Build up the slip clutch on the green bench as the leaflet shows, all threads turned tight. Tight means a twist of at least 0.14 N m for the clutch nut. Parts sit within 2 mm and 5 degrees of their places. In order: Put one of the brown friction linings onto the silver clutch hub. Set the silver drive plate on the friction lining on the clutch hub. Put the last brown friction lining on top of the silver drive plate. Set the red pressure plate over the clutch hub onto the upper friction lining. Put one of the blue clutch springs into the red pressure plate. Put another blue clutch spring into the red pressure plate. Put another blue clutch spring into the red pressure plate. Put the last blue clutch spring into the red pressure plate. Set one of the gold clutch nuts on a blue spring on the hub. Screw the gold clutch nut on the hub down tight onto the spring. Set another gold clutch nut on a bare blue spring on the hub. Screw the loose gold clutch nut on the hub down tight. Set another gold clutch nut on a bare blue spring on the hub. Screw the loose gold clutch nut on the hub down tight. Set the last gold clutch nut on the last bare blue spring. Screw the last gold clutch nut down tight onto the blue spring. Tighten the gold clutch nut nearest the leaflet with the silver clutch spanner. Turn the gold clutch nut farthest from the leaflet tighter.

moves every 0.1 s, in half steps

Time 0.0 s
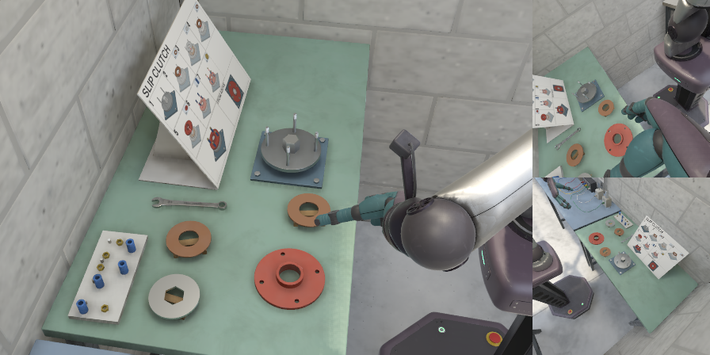C547 R529664387432560542571539559096t515488623i521606624m504606625r487607622l472604602e617605392

R502498501t500501501i500503499m500503500r500499500l500499500
Rt502508501i501505498m500512497r500492502l499492504
Ri501505498m500512497r499487503l497489505
Ri501505498m500510497r496487502l497489505
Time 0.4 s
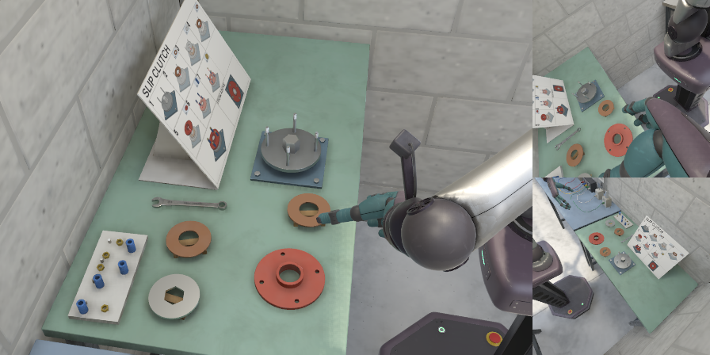C547 R529664387432560542571539559096t516494624i522609623m504616623r487600623l471598606e617605392

Ri501505498m500506499r496487501l497489504
Ri501505497m500505499r498487501l498488503
Ri501505497r500487500l498488503
Ri500505497r501487499l499488502
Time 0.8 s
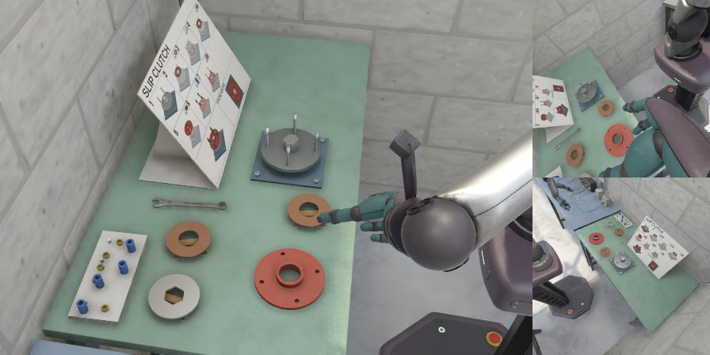C547 R529664387432560542571539559096t517496624i523613621m504623622r484581625l467581611e617605392

Rr501488499l500488501
Rr502488498l502489501
Ri501505497r502488497l503490500
Rr502488497l504490499
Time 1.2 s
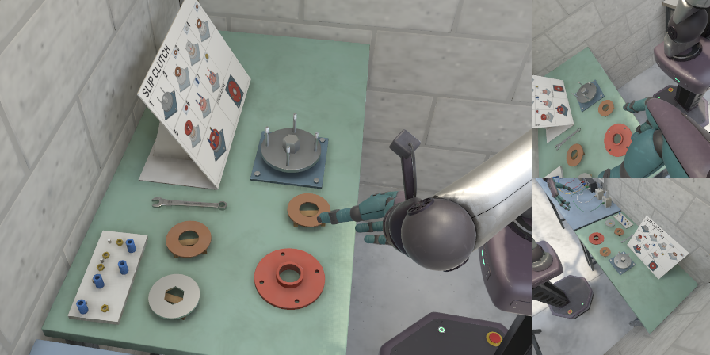C547 R529664387432560542571539559096t517496624i522614621m504623622r486568622l468569612e617605392

Ri501505497r501488496l504490499
Ri500505497r501489496l504490498
Rr501489495l504490497
Ri500505497r502490494l504491497
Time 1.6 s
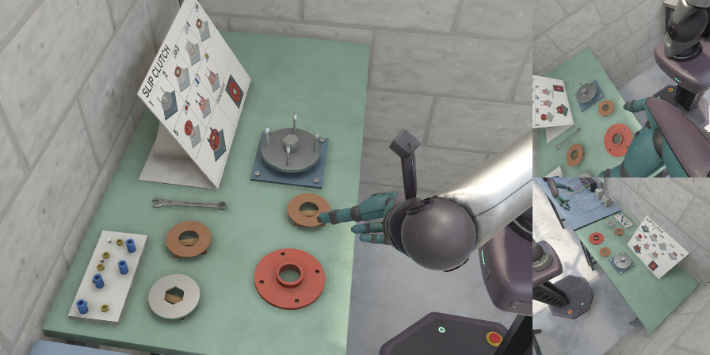C547 R529664387432560542571539559096t517496624i523615620m504623622r488551616l474554609e617605392

Rr502490494l504491496
R503500503r502490494l504491496
R503498505i500505497r501491493l504491495
Rr501491493l503492495
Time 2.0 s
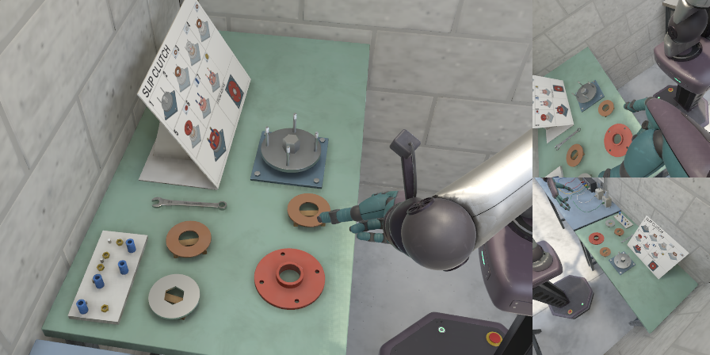C547 R529664388432560542571539559096t517496624i523616620m504623622r490539608l479543604e617605393

Rr500492492l503492494
Ri501505497r501492492l503492494
Rr501493492l503494494
Ri501505497r501493491l503496495
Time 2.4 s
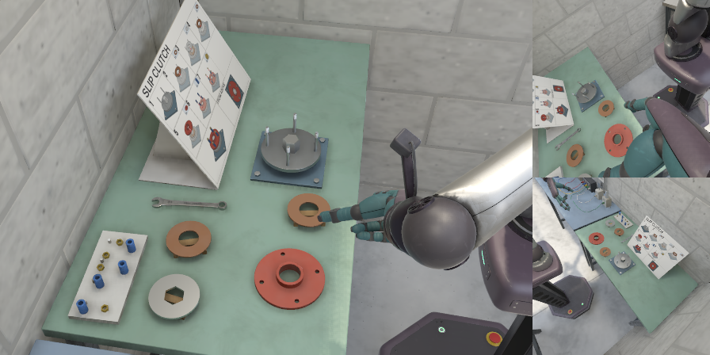C547 R529664388432560542571539559096t517496624i523618619m504623622r491530599l480534596e617604393

Ri500505497r501495492l503498496
R502494501i500505497r501497493l503498496e500494498
R502484501i500505497r500498495l503499496e500484498
R502470501i500505497r500499495l503499497e500472498
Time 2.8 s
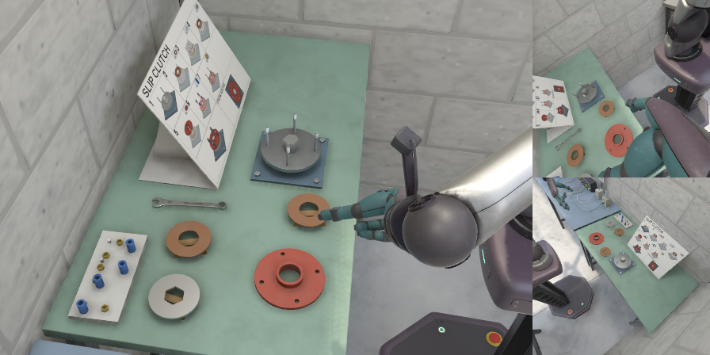C547 R529662388432560542571539559096t517496624i523623616m504623622r492526591l481531591e617603393

R502458501i501505497r500499496l503499497e500460498
R500444502r500500496l503499497e500452500
R501434504r500500496l502500497e500448502
R503438503r500500496l502500497e500448502
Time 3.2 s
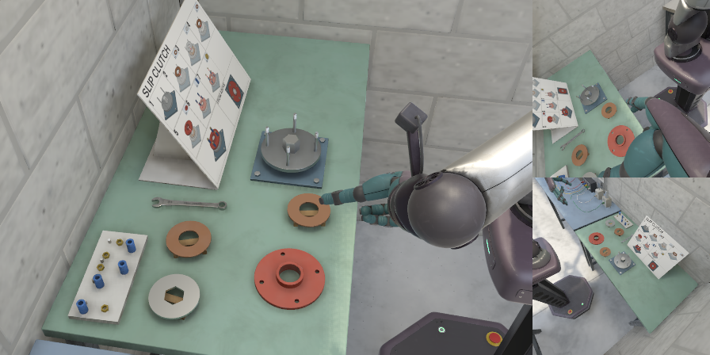C547 R529653388432560542571539559096t517496624i524626614m504623622r492526586l481530588e617596393

R503444503r500500496l502500497e500448500
R502448501r500501496l503500496e500448498
R502446501e500448498
R502448501r500501497l502500496e500448498
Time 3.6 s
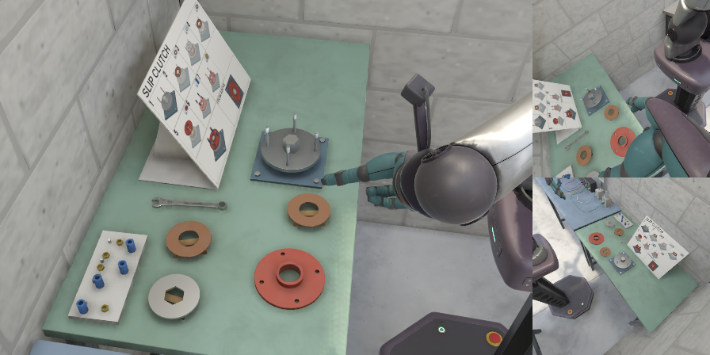C547 R529644388432560542571539559096t517496624i524626614m504623622r492526581l482530584e617587393

R503448503r499501497l502500496e500448498
R501446504r499501497e500448498
R501448504r499501497l502500496e500448498
R502446501r500501497l502500496e500448498
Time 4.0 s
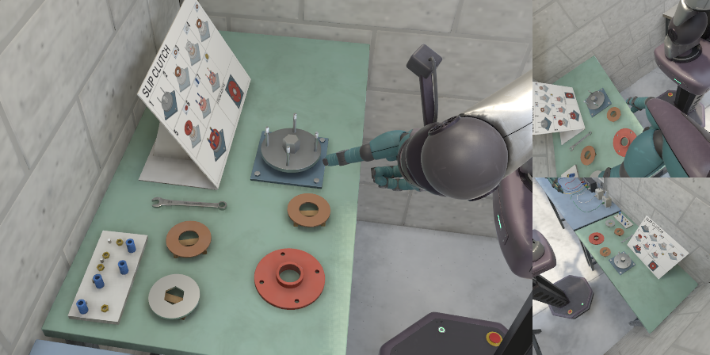C547 R529635388432560542571539559096t517496624i524626614m504623622r491527577l481529580e618578393

R502446501r500501497l502500496e500448498
R502446501r500502497l502500496e500448498
R502446501r499502497l502500496e500448498
R503446503r499502497l502500496e500448498
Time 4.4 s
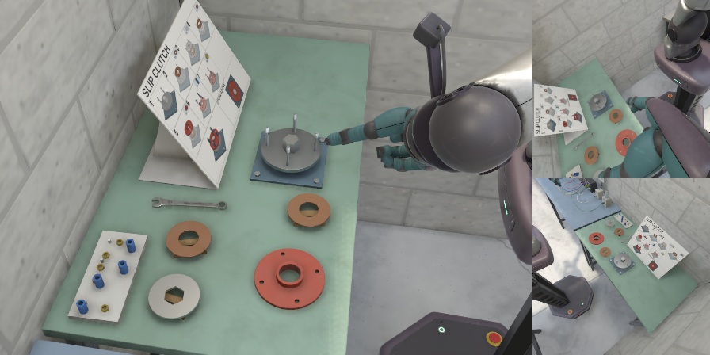C547 R529626388432560542571539559096t517496624i524626614m504623622r491529572l482529575e617569393

R503446503r499502497l502501496e500448498
R503446503r500502497e500448498
R500448502r500502497l501501497e500448498
R500450502r500502498l501501497e499448496
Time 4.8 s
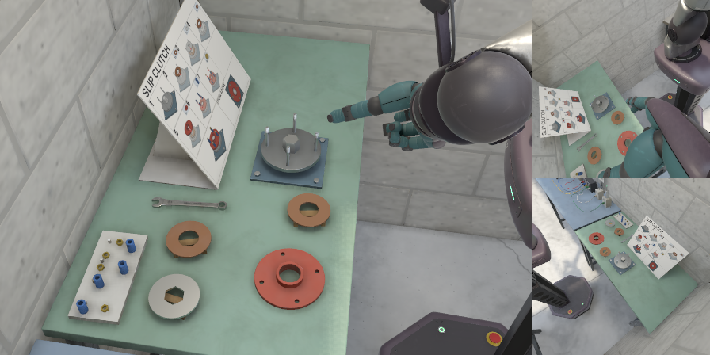C547 R529617388432560542571539559096t517496624i524626614m504623622r491532568l481530571e618560393

R500456502l501501497e499448494
R503466503l501501497e499456494
R503478503l501501497e499472496
R502490501l501501497
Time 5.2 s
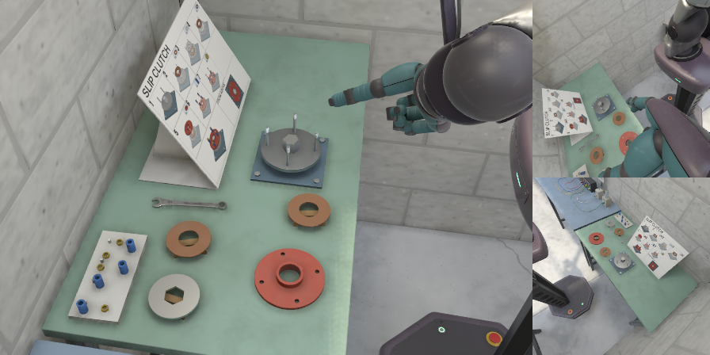C547 R529611388432560542571539559096t517496624i524626614m504623622r491533567l481531568e617552393

Rl501501497
Rl501501497
Rl501501497
Rl501501497
Rl500501497
B501501500
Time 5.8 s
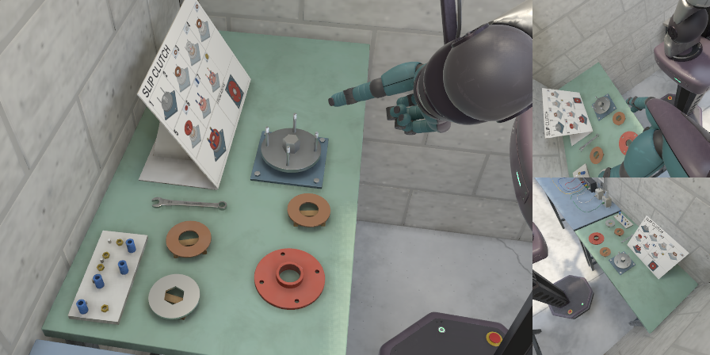C547 R529611388432560542571539559096t517496624i524626614m504623622r491533567l481533563e617552393

B508505501
B519513503
B531522504
B540529505
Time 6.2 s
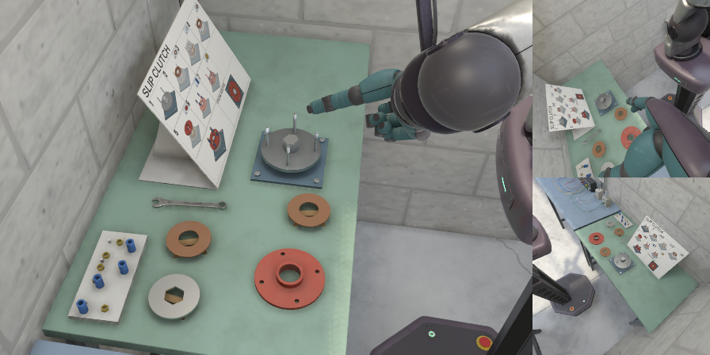C547 R520611382431560541570539559096t517496624i524626614m504623622r491533567l480533562e609552389

B546533506
B547534506
B543531506
B536526505
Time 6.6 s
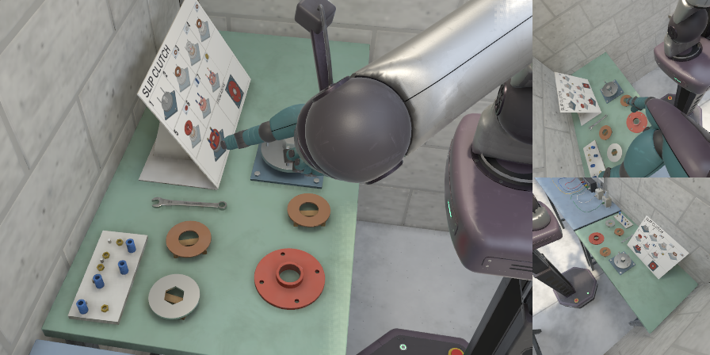C547 R497612369431560540569539561096t517496624i524626614m504623622r491533567l480533562e588552378

B526519504
B514510502
hold
hold
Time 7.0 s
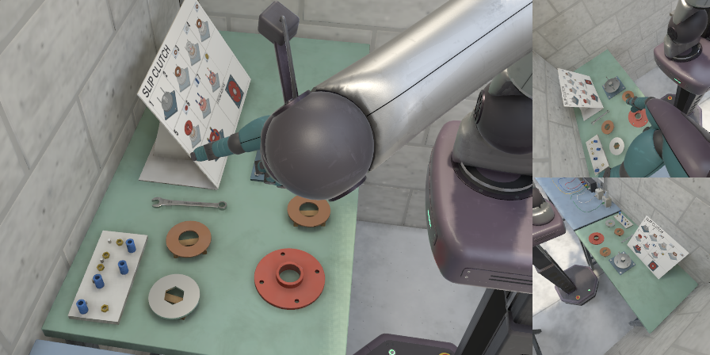C547 R492611366431560540569539561096t517496624i524626614m504623622r491533567l480533562e580551375

hold
hold
hold
hold
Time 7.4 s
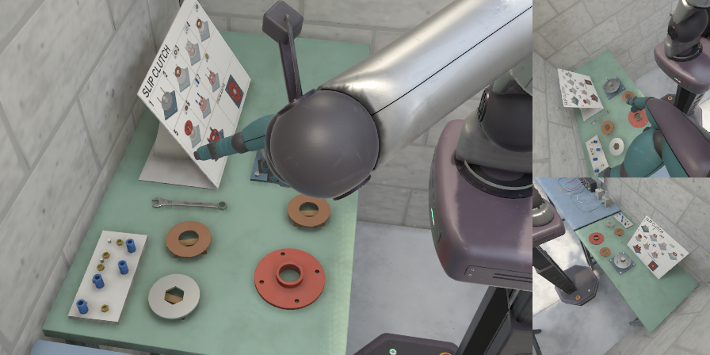C547 R492611366431560540569539561096t517496624i524626614m504623622r491533567l480533562e580552374

hold
hold
hold
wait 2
R501500504
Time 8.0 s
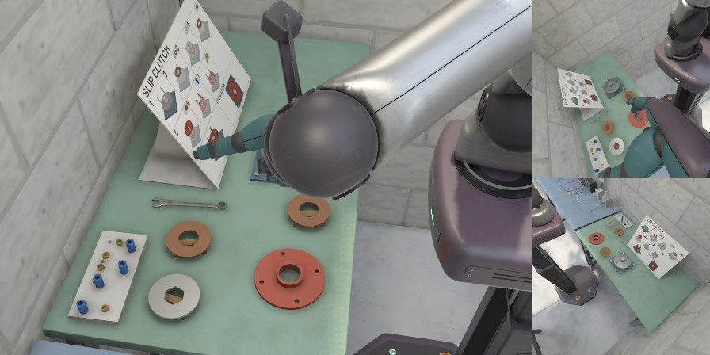C547 R492611366431560540569539561096t517496624i524626614m504623622r491533567l480533562e580552374

R496502511502502502500
R490506521507502503500
R484510532511504504500
R478516542515504503500e479506490
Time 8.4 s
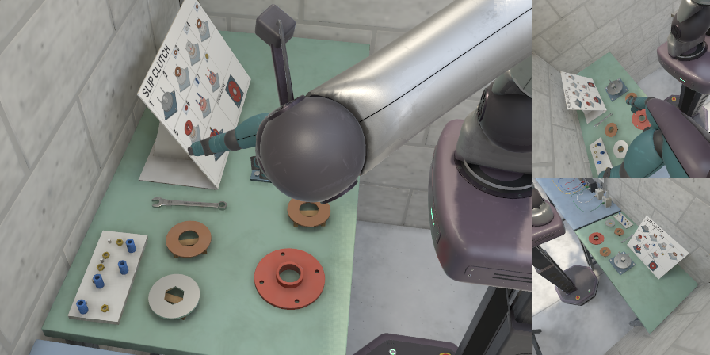C547 R490612370431557544569537562096t517496624i524626614m504623622r491533567l480533562e579552373

R473520553519506504500e473508489
R467524564524506505500e467510489
R461528576528506504500e462514486
R459532586529504504500e456516487
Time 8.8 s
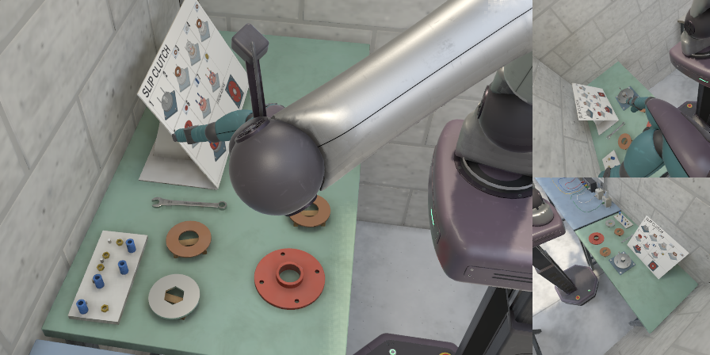C547 R484616381431549554571530564096t517496624i524626614m504623622r491533567l480533562e574554371

R457536597533504501500e448518487
R460540607535502501500e443520490
R459546615536500498500e435522493
R463552623538498494500e428524499
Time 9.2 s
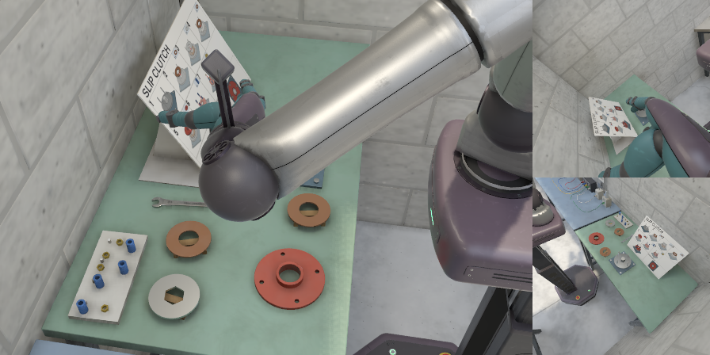C547 R477622397432538562572518567096t517496624i524626614m504623622r491533567l480533562e565557370

R466558628539498490500e421528505
R473566633535494484500e417532512
R478576638532492479500e412534521
R490586641529490473500e411536532
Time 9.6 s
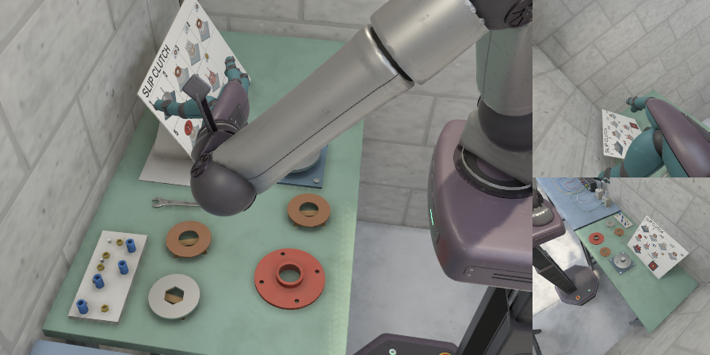C547 R471633419433529568570497571096t517496624i524626614m504623622r491533567l480533562e551562371

R500598643524488468500e407538543
R513608645519486463500e407540555
R525616646512484459500e410542568
R540620647506484454500e415542580
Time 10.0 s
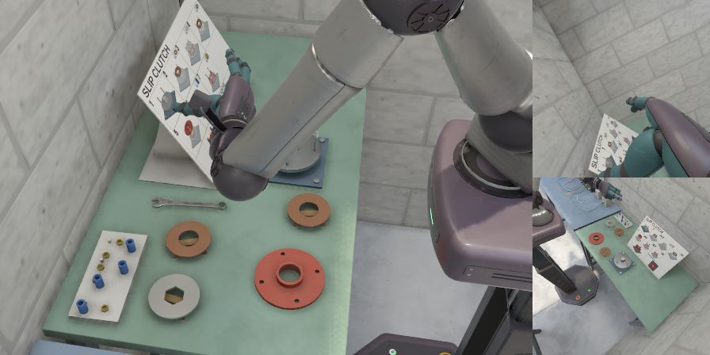C547 R472654447434536566560471575096t517496624i524626614m504623622r491533567l480533562e535569380

R552618646504484450500e422542593
R564612646502482444500e430542603
R573602642503482440500e442542611
R581592638505480438500e454540618
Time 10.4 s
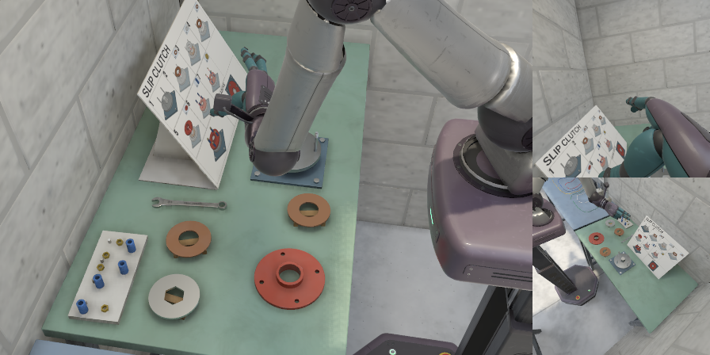C547 R483674472443555561539453579096t517496624i524626614m504623622r491533567l480533562e522576396

R585584629507478437500e463542623
R591578618505476438500e476538626
R595576600503474440500e486538626
R600576585500474443500e498534623
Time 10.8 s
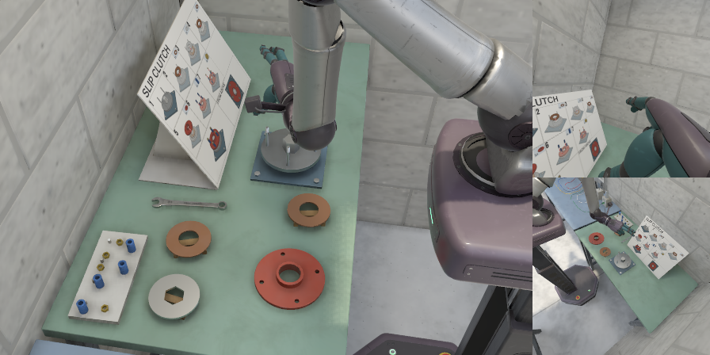C547 R498688491458571556508441581096t517496624i524626614m504623622r491533567l480533562e517583417

R602576566496474446500e507534619
R603576551493474450500e514532614
R602572535490472455500e523532608
R595566523489472459500e530530602
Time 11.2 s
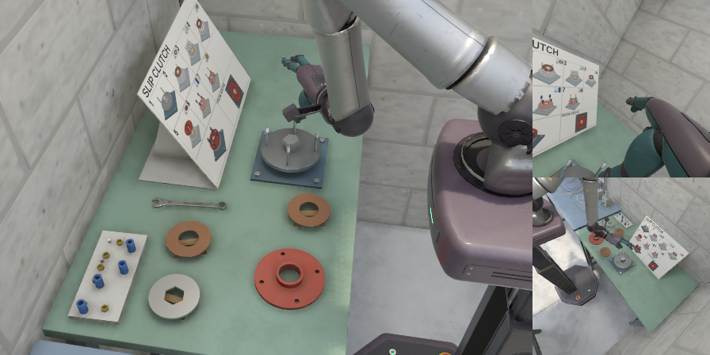C547 R516701500473584548478446582096t517496624i524626614m504623622r491533567l480533562e519589437

R586556512490472465500e534526593
R575544508494472471500e537524584
R566536504497472476500e536522574
R555526500498472482500e537518566
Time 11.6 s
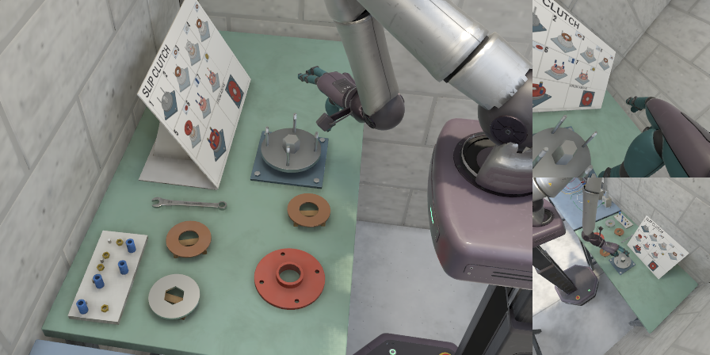C547 R528709501480589541458454579096t517496624i524626614m504623622r491533567l480533562e524594452

R546520496499472486500e535516558
R538514496500474490500e533514550
R532510495500478492500e532512542
R528508496501482494500e528510535
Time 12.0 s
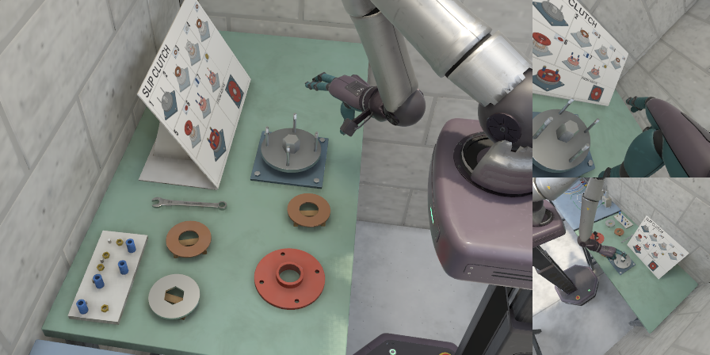C547 R535712500481590538442458570096t517496624i524626614m504623622r491533567l480533562e530596461

R522506495501484496500e522508528
R517504494501486496500e519508521
R513502495502490498500e514504515
hold
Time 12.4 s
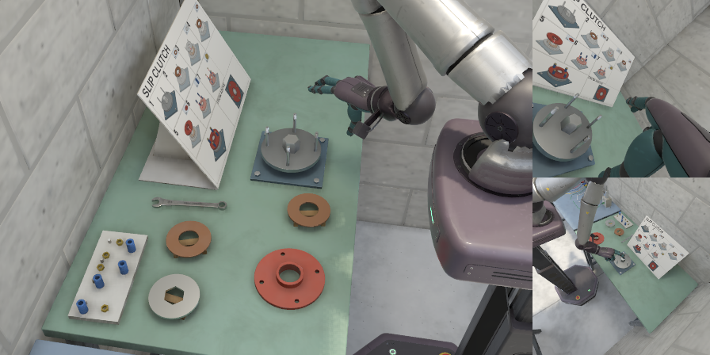C547 R538713500480591537436459566096t517496624i524626614m504623622r491533567l480533562e533597465

R506500499500498500500
hold
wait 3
R502498498
R501498496
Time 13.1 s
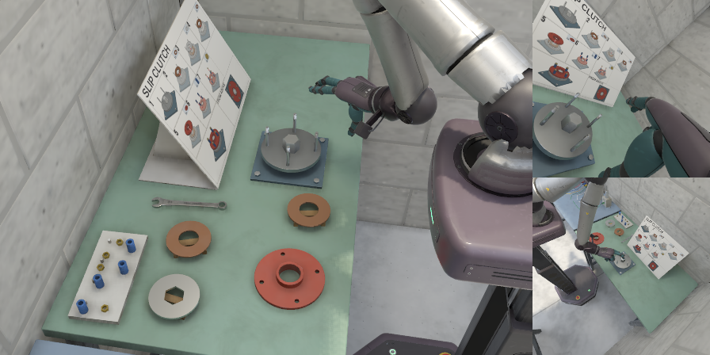C547 R538713500480591537436459565096t517496624i524626614m504623622r491533567l480533562e534598466

hold
hold
hold
R484500483496498499500
R464502467491496498500
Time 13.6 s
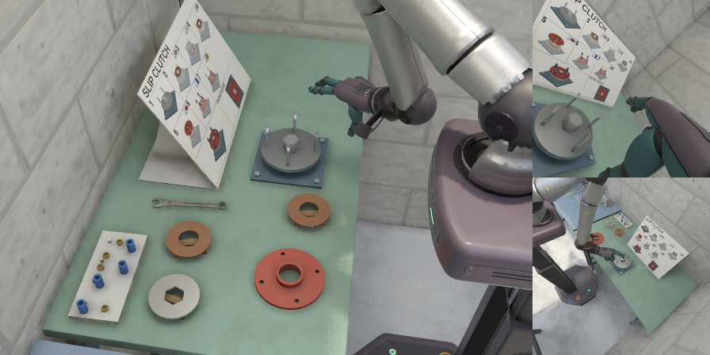C547 R538713499480591537436460565096t517496624i524626614m504623622r491533567l480533562e534597465

R440510441487494495500
R430518421482492492500
R432532402479490490500
R446544391477490489500
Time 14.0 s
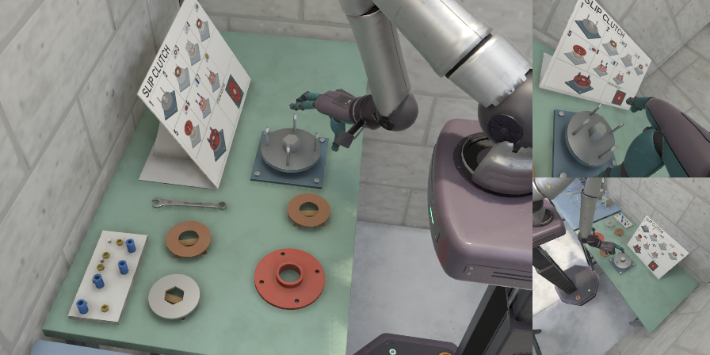C547 R527716487483595527431469566096t517496624i524626614m504623622r491533567l480533562e528594457

R465560387474492485500
R484568389471492480500
R501570400468494474500
R512568412465494473500
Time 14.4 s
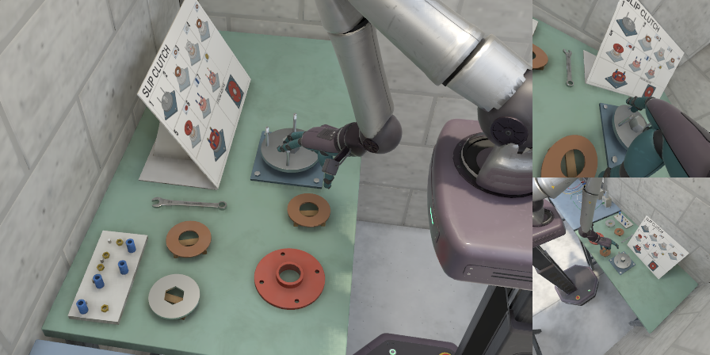C547 R522728467492599511426487566096t517496624i524626614m504623622r491533567l480533562e522597451

R514564432473496479500
R514558452483496487500
R510540471492498493500
hold
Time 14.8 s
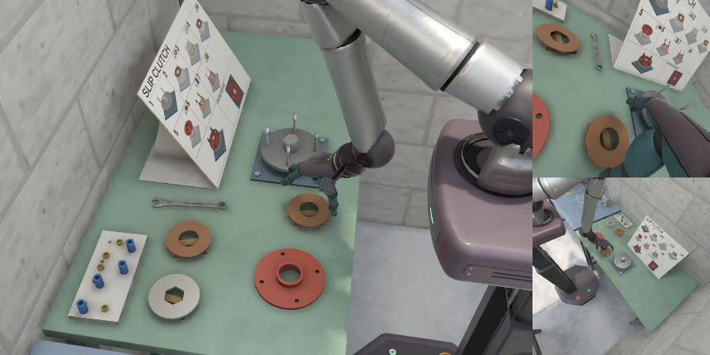C547 R525737458502600498424502565096t517496624i524626614m504623622r491533567l480533562e519603451

hold
hold
hold
R498506502500514500500t500501500i500502498
R497512503500526500500
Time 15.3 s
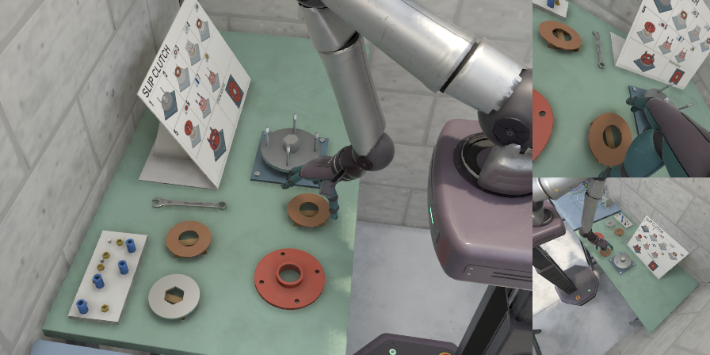C547 R525739457503600498424503565096t517496624i524626614m504623622r491533567l480533562e518604451

R494524501500534500500
R496532499500532500500i500502498
R496542501500522500500
R500544500i500502498
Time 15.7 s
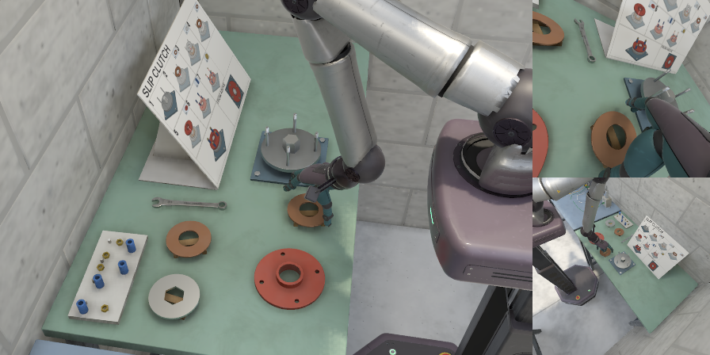C547 R524744457502600497438504579096t517497624i524624615m504623622r491533567l480533562e516609449

R500532502
R502516500i500502498
hold
Ri500502498
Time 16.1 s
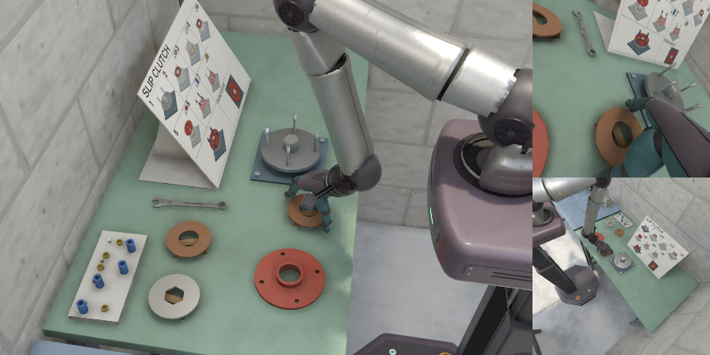C547 R524748457502600497439504579096t517497624i523622616m504623622r491533567l480533562e514613450

hold
Ri500502498
Rt502515501m500494502
Ri500502498
Rt502515500m500494502
Rt502513500i500502499m500494502
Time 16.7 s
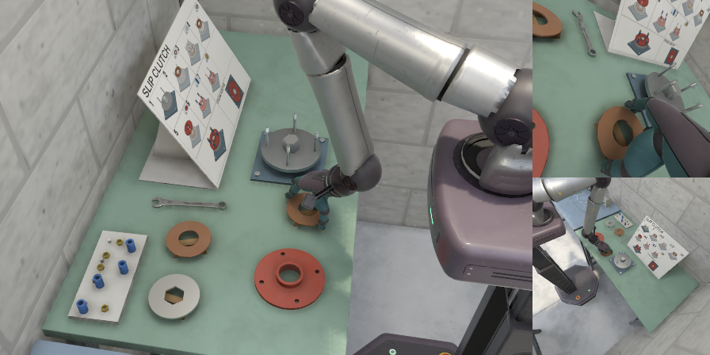C547 R524748457502600497439504579093t519511625i523620618m504618623r491533567l480533562e514613449

Rt501510500m500494502
Rt501507501
Rt500505501i500502499m500494502
Ri500502499
Rt501506501i500502499
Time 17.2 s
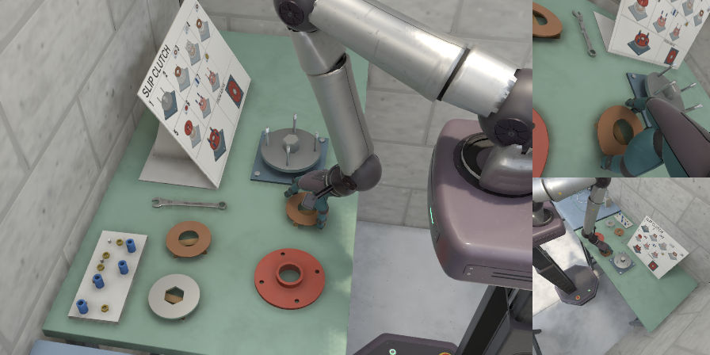C547 R524748457502600497439504579091t520513626i523622616m503617624r491533567l480533562e514613450

Rt501509500i500502499
Rt502512499i500502499
hold
hold
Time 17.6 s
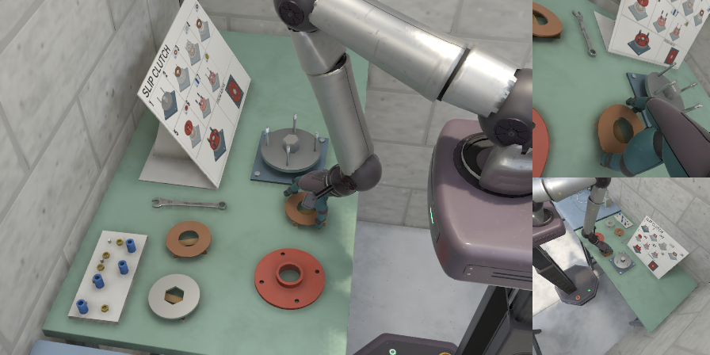C547 R524748457502600497439504579090t522517626i523625615m503619623r491533567l480533562e514613450

Rt499504498i500502498
Rt498503498
R500488502
R501464506t498508498i500500501
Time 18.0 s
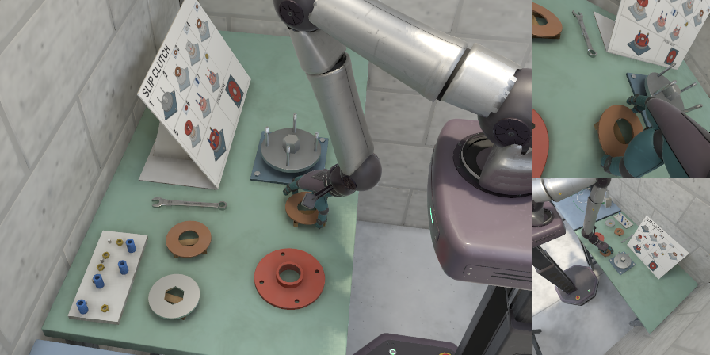C547 R523747457502600497439504579092t521515625i523626613m503618623r491533567l480533562e514613449

R499436516503500503500t499514498i500498502
R498412531508498509500t499513498i500499501
R498400546513496512500
R494396559516494515500
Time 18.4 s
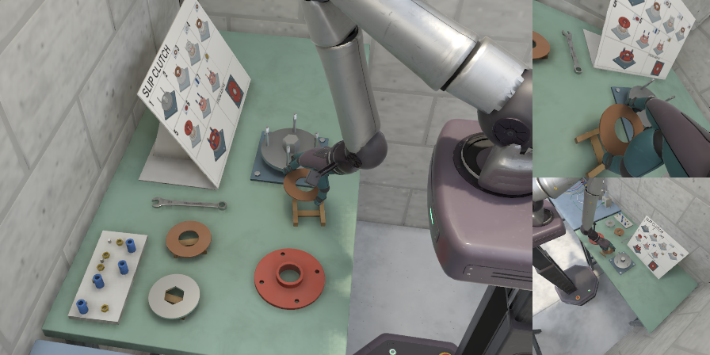C547 R523733463498600502438497578089t521518624i523623615m503620623r491533567l480533562e519600449

R491406573515492513500
R489426590512490510500
R486452605507490503500
R482476614500490498500
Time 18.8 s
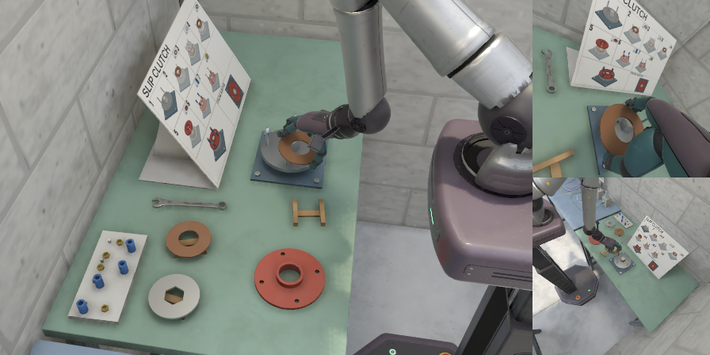C547 R520721479493599508434489574088t521518624i523623616m503621622r491533567l480533562e528588452

R482494614492490491500
R484504606486490485500
R488510586484492485500
R493514565487494488500
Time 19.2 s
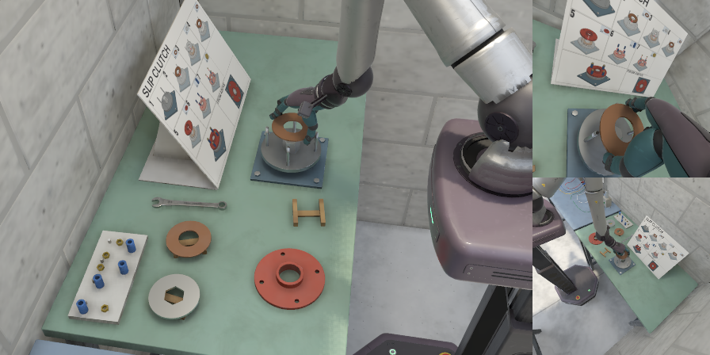C547 R517722494499600501430499571088t521518624i523623616m503621622r491533567l480533562e538584459

R496516540492496493500
R498510519497498497500
R499504504500500498500
hold
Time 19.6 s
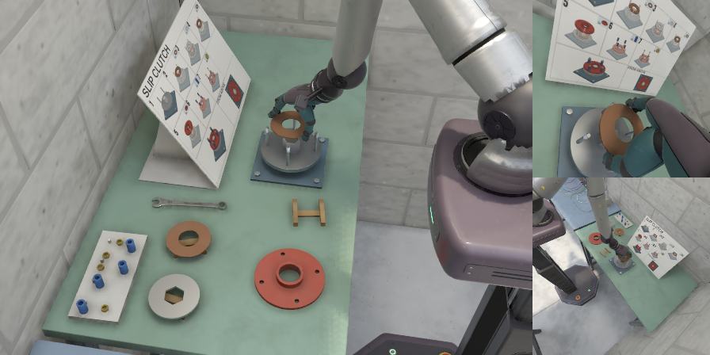C547 R517724499503600497429504570089t521518624i523623616m503621622r491533567l480533562e541586464

hold
hold
R503508495507500496500
R502518491515500495500
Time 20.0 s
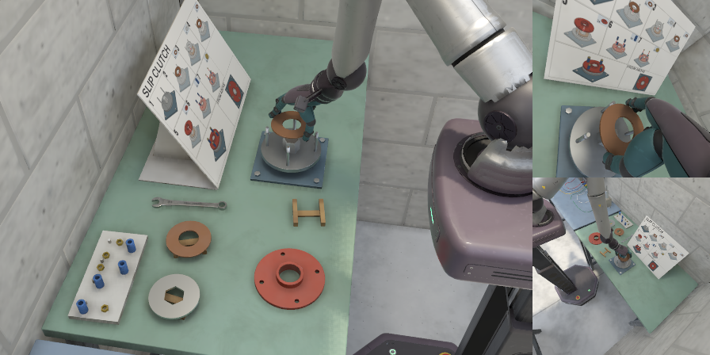C547 R517724499503600498429504571088t521518624i523623615m503621622r491533567l480533562e539586463

R502526489515500495500
R503528493509500496500
R503528497
R504528501
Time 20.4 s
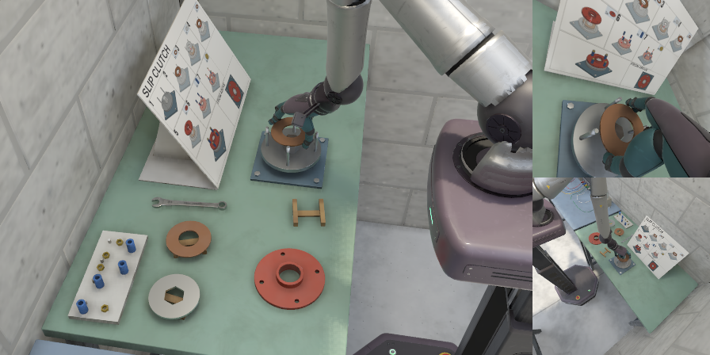C547 R517730498506600505429501571089t521518624i523624615m503621622r491533567l480533562e531592459

R502524500
R502520500
R502514498
R502510498
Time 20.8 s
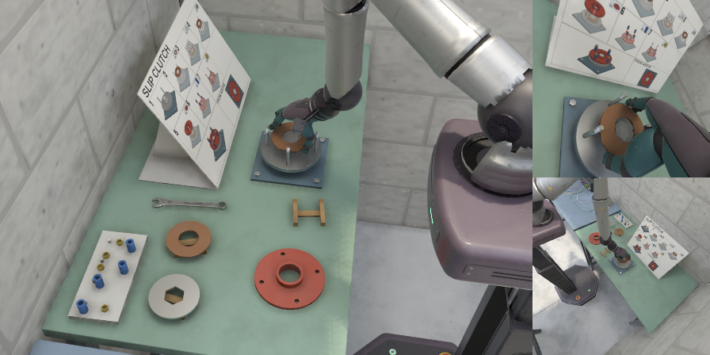C547 R517733499506600505429501570089t521518624i523624615m503621622r491533567l480533562e530596460

R502508500
R502506500
R502506500
R502506500
